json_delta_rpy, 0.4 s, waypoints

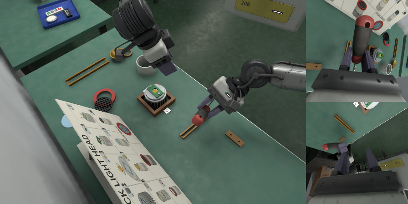R 581 -120 1108, -30 30 -91, -71 -71 0, 46. L 580 21 978, 57 -44 -69, -17 -89 43, 28. Base. Camera 941 120 1537, -43 -37 -82, -57 82 -7

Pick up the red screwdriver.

{"right": {"position": {"x": 0.1, "y": -0.2, "z": -0.1}}, "left": {"position": {"x": -20.0, "y": -49.8, "z": 12.5}, "rotation": {"roll": 2.8, "pitch": -14.8, "yaw": -12.0}, "grip": 0.00}, "base": {"forward": -0.1, "left": 0.0, "turn_left": 0.0}}
